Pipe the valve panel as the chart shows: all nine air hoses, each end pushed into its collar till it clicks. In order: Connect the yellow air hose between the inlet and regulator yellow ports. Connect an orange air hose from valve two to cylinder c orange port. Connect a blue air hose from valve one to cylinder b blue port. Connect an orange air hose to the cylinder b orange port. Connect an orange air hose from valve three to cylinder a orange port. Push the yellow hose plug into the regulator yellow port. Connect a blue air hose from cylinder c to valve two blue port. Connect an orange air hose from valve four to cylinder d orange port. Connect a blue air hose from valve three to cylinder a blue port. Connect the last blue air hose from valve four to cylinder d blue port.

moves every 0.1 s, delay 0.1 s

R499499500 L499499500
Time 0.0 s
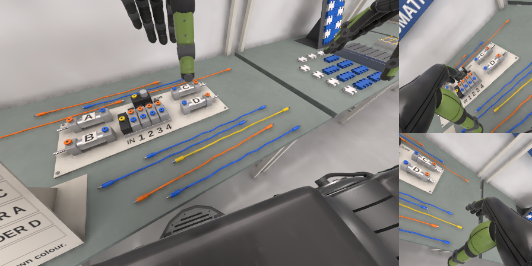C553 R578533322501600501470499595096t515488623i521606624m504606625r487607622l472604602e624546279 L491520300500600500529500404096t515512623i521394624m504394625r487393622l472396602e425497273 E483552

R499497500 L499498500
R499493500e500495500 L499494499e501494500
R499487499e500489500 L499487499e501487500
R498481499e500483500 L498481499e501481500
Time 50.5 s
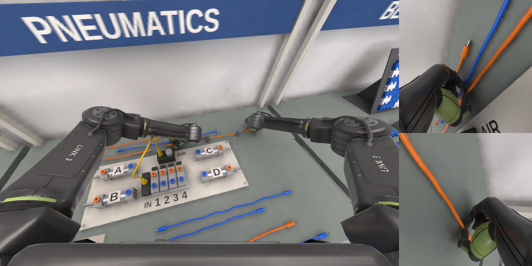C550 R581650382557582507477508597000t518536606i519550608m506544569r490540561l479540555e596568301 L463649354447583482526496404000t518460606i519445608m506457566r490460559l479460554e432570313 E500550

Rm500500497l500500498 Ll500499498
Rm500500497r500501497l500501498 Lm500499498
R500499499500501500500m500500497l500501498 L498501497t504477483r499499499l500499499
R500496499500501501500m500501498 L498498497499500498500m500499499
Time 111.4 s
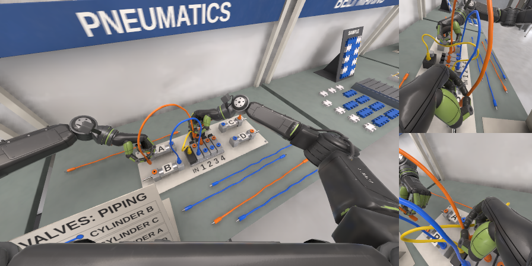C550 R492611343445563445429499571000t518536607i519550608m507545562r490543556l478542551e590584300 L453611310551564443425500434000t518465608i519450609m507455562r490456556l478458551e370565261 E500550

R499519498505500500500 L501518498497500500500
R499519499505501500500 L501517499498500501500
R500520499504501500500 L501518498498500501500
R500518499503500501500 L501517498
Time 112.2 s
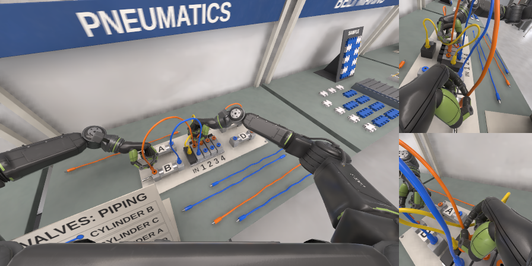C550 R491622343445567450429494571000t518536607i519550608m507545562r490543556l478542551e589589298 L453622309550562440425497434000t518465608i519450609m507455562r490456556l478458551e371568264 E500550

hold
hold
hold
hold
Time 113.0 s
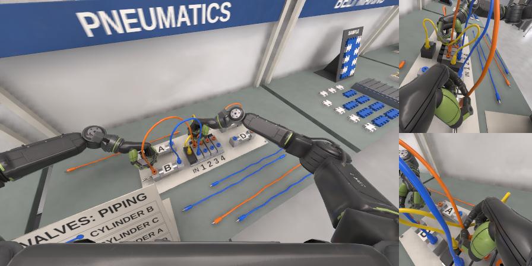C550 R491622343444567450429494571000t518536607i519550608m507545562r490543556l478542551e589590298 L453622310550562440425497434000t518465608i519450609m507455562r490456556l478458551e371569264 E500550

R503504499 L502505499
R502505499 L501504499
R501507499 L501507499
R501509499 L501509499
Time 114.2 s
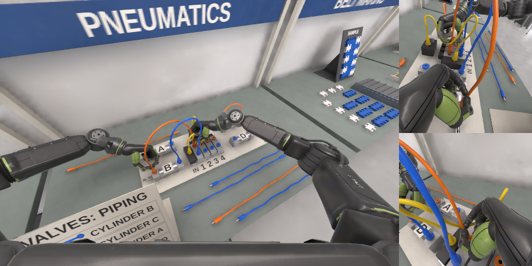C550 R492627344446570452429494571000t518536607i519550608m507545562r490543556l478542551e589591298 L453627311548566443425497434000t518465607i519450608m507455563r490456556l478458551e372570265 E500550

R504510500507501493500 L501508499511500510500t503474482
R503512500505500495500 L500509499507500507500i506522480
R503513500 L500510499
R502513500
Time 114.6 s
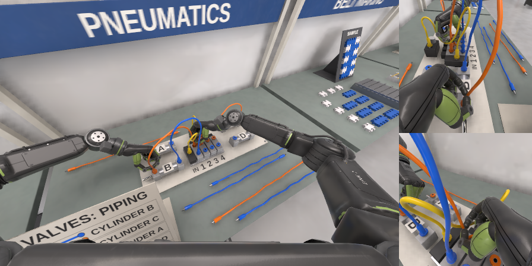C550 R493629345452578460430493571000t518536607i519550608m507545562r490543556l478542551e590587300 L452629312540578452425498434000t518465607i519450608m507455563r490456556l478458551e371568265 E500550

R502510500
hold
hold
hold
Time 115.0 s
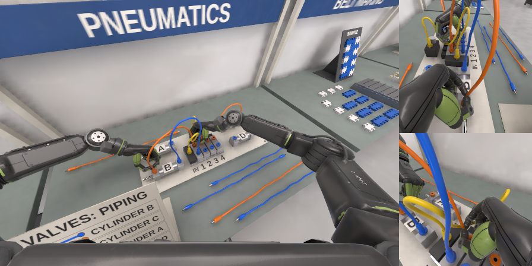C550 R492629345452578460430493571000t518535607i519550608m507545562r490543556l478542551e590587300 L452629312540578452425498434000t518465607i519450608m507455563r490456556l478458551e371568265 E500550

R502500499 L500500498
R501493498 L501492497
R500494498 L502493498
L502496498
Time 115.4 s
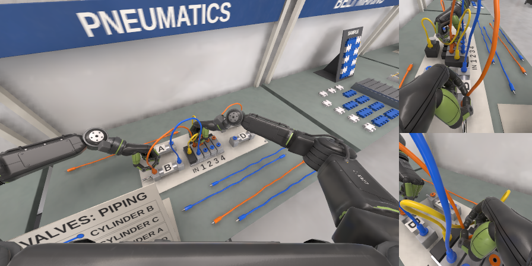C550 R493627344453578459430494571000t518535608i519550608m507545562r490543556l478542551e591586299 L452628310539578451425497434000t518465608i519450608m507455563r490456556l478458551e371567262 E500550

Lt503477485i505520483m500500499
Rt504526481 Lt502481488i504517487m500500498r499500498l500499499
Rt503524483i505478481 Lt502484490i504515489m500500499r499500499
Rt504525482i506478480 Lt502481488i504517486
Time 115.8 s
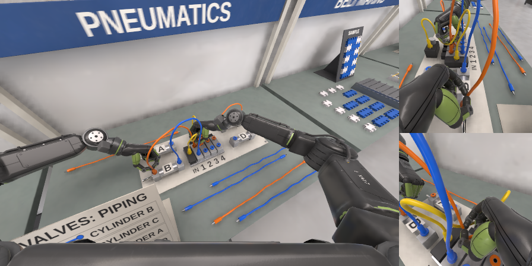C550 R493627344452578459429494571000t518536608i519550609m507545562r490543556l478542551e591586299 L453627310539578452425497434000t518465608i519450609m507455561r490456555l478457550e371567262 E500550

Rt504526481i506477479 Lt503479486i505519484m500500501l500501501
Lt503477484i505521482r500500501
R502497499t503522490i504480488m500499501r500499501l501499501 L501497499t503481492i504517491m500500502r500501502
R502496500t501499512i498505512m500501504r500498503l501498503 L500496500t501504513i498492513m500501505r501502504l501500503
R504493502t499465517i495543517m500499509r500499505l501498504 L498493502t499535517i494456517m500500507r500501506l502503505
R507489504t498454512i495556511m500499510r500498507l501498506 L496489505t498546512i496447512m500501506r500502506l501502508
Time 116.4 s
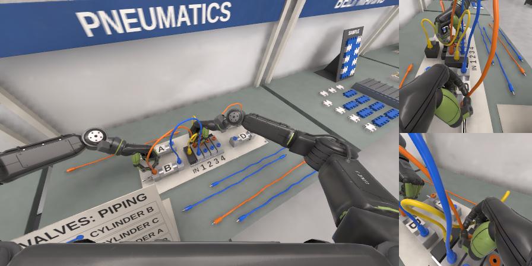C550 R493626344452578460430493571000t517535615i518551617m507545565r490542558l478541553e591585299 L452626311540578452425497434000t517465615i518448617m507456565r490458558l478459552e370566262 E500550

R510485508t499454502i499554498r500499507l500499505 L493485509t499544502i499457501r500501503
R515479513t498465491i502532491m500500504l500499505 L488478514t498522497i501481496m499501505r500500502l500500504
R518474516t497477491i501508498l500500502 L486473516t499507498m499500505r500500502
R519471517t497486493i500496502 L485470518e501490505
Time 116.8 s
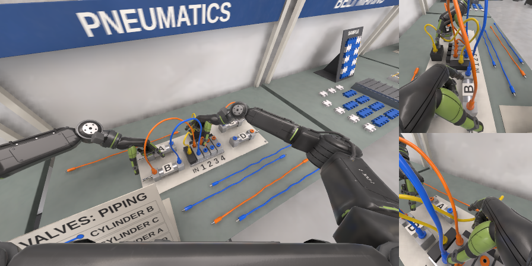C550 R498619349452578459430494571081t517483621i516614620m507544574r490541566l479539559e593582300 L448619316539578452425497434072t515513623i515395624m506456572r490459563l478461559e370564263 E500550

R518471516t498498499i500491504 L485472517r500500502
R515474513t500510505i500494502 L487475515r500500502
R510483508t501513506 L492483509
R505492503t501510505 L497492503r500501501
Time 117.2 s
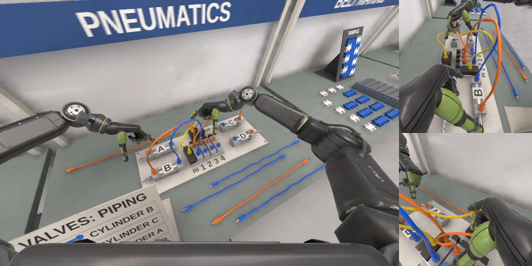C550 R504608355452578460430493571080t515480620i516605624m507544574r490541566l479539560e593577301 L442608322540578452425497434073t515513623i515394623m506456574r490459565l478461560e370561264 E500550

Rt500505502
hold
hold
hold
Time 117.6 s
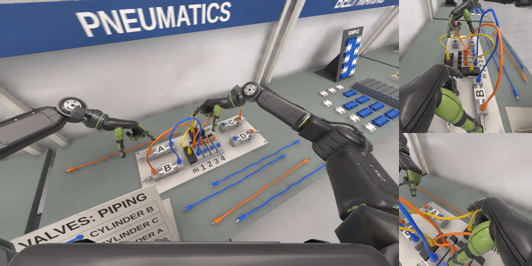C550 R505607356452578459429493571073t515487623i516605623m507544574r490541566l479539560e593577301 L441607323540578452425497434073t515513623i515394623m506456574r490460566l478461560e370561264 E500550

hold
R500500499 L502500499
hold
hold
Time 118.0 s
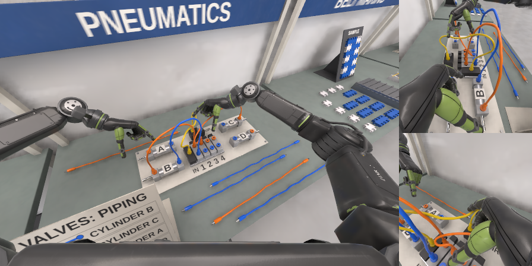C550 R504607356452578459429493571072t515488623i516605623m507544574r490541566l479539560e593577301 L441607323539578452425497434073t515513623i515394623m506456574r490460566l478461560e370561264 E500550

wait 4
Ri501500500m499500511r500498505l500499501
Ri503501501m498509532r499499523l501497513
Ri505501501m498538547r497526550l499509538
Rm498560538r497555550l494542547
Rm499552518r498565529l491563530
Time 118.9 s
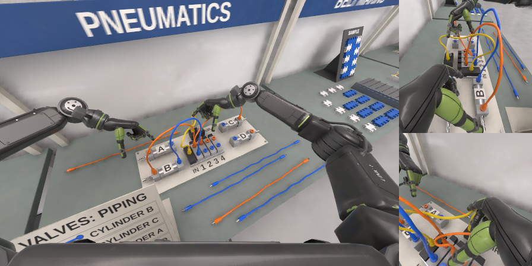C550 R504607356452578459429493571083t515488623i519607624m504564617r489549606l479539587e593577301 L441607323539578452425497434073t515513623i515394623m506456574r490460566l478461560e370561264 E500550

Rm500526502l494552506
Rm500512499r500519498l499526494
Rm501510498r500506499l501509496
Ri500498501m501511499l501505498
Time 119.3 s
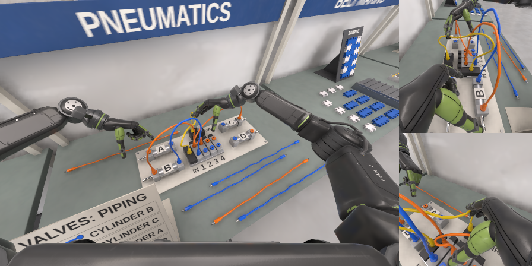C550 R504607356452578459429493571096t515488623i521607624m504601626r487605622l472600605e593577301 L441607323539578452425497434073t515513623i515394623m506456574r490460566l478461560e370561264 E500550

R501498499m501510498l500503498
R501491499l500502499 L497494503
R501481499i499496501m500508498e501488503 L493487508
R501470499i498495502 L488479513
